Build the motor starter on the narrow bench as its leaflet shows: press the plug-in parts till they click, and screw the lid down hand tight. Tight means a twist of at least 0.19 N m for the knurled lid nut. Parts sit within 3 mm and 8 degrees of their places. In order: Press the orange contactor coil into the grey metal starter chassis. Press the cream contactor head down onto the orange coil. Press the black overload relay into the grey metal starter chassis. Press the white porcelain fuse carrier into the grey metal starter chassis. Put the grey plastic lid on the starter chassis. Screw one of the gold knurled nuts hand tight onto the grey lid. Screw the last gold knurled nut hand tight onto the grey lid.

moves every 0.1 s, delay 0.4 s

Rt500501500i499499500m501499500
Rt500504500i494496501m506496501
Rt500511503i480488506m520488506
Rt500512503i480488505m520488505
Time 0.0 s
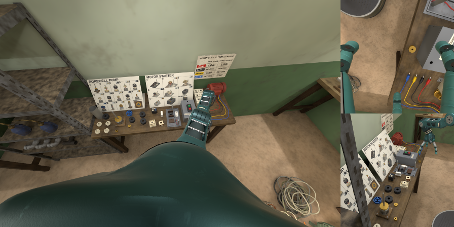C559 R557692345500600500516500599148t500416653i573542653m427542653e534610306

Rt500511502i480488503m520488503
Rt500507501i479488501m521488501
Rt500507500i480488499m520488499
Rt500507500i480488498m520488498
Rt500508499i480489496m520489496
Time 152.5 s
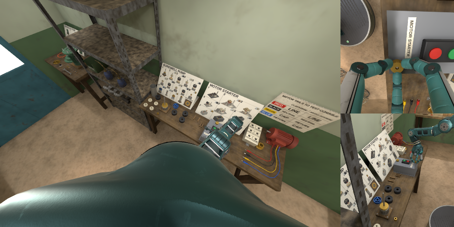C559 R584706315505600501592495540018t500482651i515509652m485508652e551620282

hold
hold
R500499501t500521488i470483479m528483479
Rt500510495i485491492m514492492
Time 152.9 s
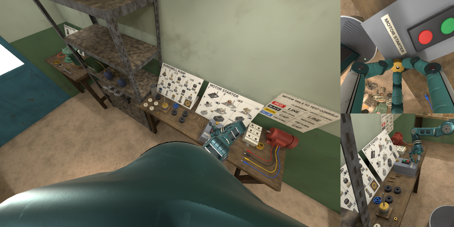C559 R584706315503600498600497495018t500483651i516510652m486508652e550624278

R500497501500501500500t500499500i500500501m501500500
R500496501t500499500i501500500m499500500
Rt500499500i501501500m499500500
Rt500498500i501501499m499500499
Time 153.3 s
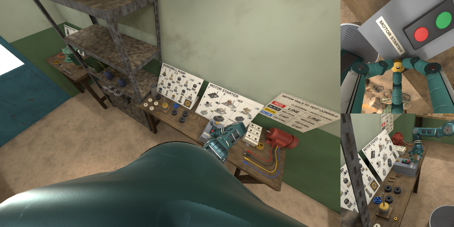C559 R584706315503600499599497488018t500483651i517510652m486508652e550625277

Rt500497500i503502499m498501499
hold
Rt500499500i502501500
R500499500t500497500i502501500m496502500
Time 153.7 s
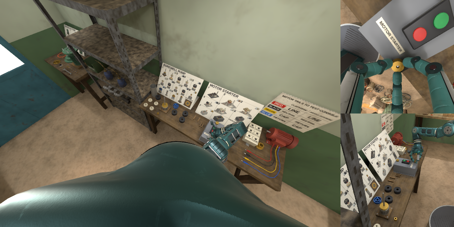C559 R584705315503600499599497487023t500481651i518511653m483510653e550626276

R500496500t500491501i506504501m491505501
R500491500501501499500t500486501i511506501m487508501
R499484499504503496500t500485500i512507500m487508500
R498479498506506492500t500490500
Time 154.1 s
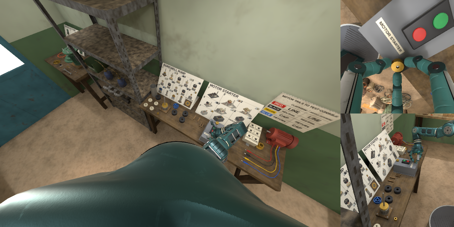C559 R584705315503600499599497487028t500478651i521512652m482511652e550626276

R498476498508508490500
R496471496510510489500
R492465493513511489500
R489462491514512489500
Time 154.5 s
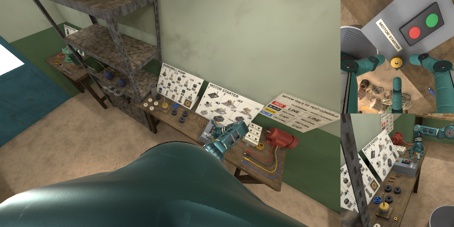C559 R584700315507600503599493484057t500463652i532518653m468518653e546629273

R488472489511509492500
R488485489507505496500
R493494494
R498499498
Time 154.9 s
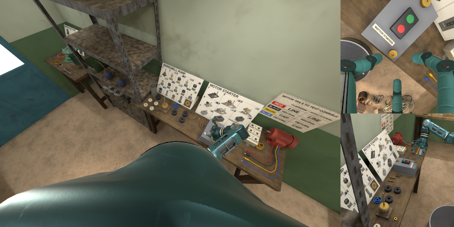C559 R582686314524595517593482467063t500460652i534520652m466520652e533639263

R501501500500500500500
hold
hold
hold
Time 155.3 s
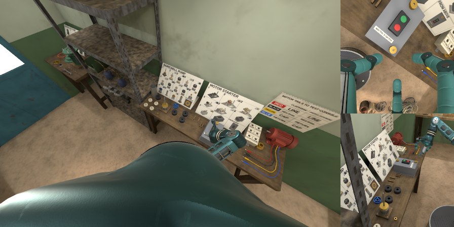C559 R579680311531592524589480460063t500460652i535520652m466520652e524643256

hold
hold
hold
hold
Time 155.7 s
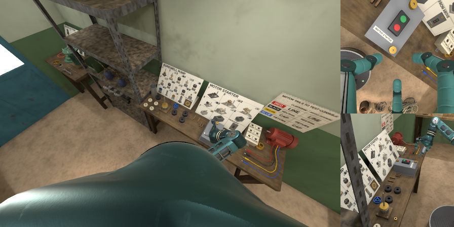C559 R579680310531592524589480460063t500460652i535520652m466520652e524643255

hold
hold
hold
hold
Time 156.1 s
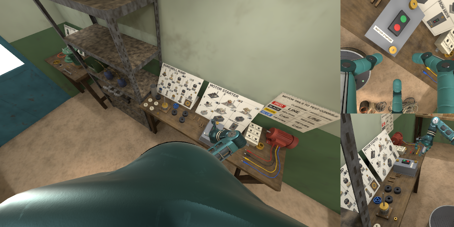C559 R579680310531592524589480460063t500460652i535520652m466520652e524643255

hold
hold
hold
hold
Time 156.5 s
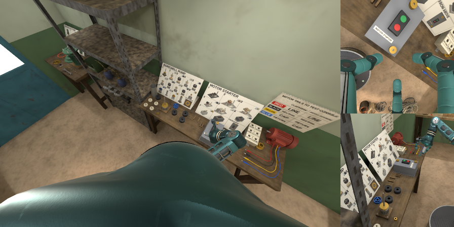C559 R579680310531592524589480460063t500460652i535520652m466520652e524643255

hold
hold
hold
hold
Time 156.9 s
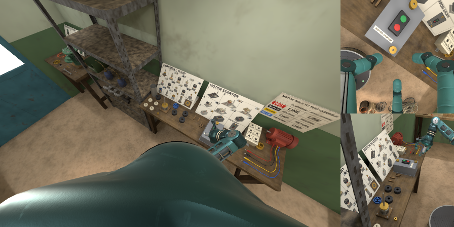C559 R579680310531592524589480460063t500460652i535520652m466520652e524643255

done
